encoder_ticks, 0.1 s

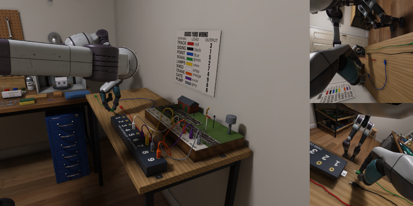R joints 110 -3 -96 63 116 -101 -113, 648 186 60, 3 -9 -100, -100 -3 -3, 0, tips 22 45 152, 24 72 153, 9 55 79. L joints 85 58 -32 64 117 -105 -136, 755 518 222, 50 -44 -75, 67 75 0, 17, tips 22 -31 153, 23 -84 155, 9 -54 93. Torso joints 431. Base. Camera 417 -832 445, 41 85 -33, 90 -43 1
3304,2019,960,2761,3367,894,760,0,22,45,152,24,72,153,9,55,79,3010,2713,1680,2781,3383,848,496,17,22,-31,153,23,-84,155,9,-54,93,431,0,0,2048

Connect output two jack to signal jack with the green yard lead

3349,2032,958,2802,3331,897,716,0,23,53,149,25,65,151,9,55,79,3012,2714,1680,2783,3384,848,498,17,22,-31,153,23,-84,155,9,-55,93,429,0,0,2048
